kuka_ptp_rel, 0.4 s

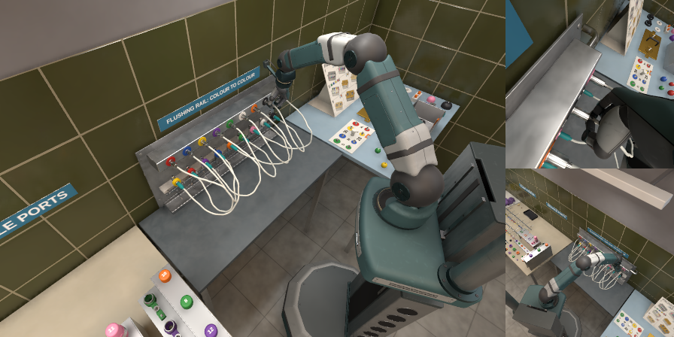R joints 46 47 77 48 84, 528 -431 265, 47 38 -80, -45 -67 -58, 0, tips 17 43 104, 20 49 107, 7 45 63. Torso joints 790. Base. Camera 335 515 983, 18 -63 -75, -96 -28 1

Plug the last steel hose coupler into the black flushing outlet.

PTP_REL {A1 0.08, A2 0.06, A3 -0.10, A4 0.05, A5 -0.08}
GRIP(0.1)
SET_thumb({thumb_x 1.0, thumb_y 2.8, thumb_z -0.4})
SET_index({index_x 0.5, index_y -1.4, index_z -1.4})
SET_base({forward -0.5, left 0.0, turn_left -0.10})
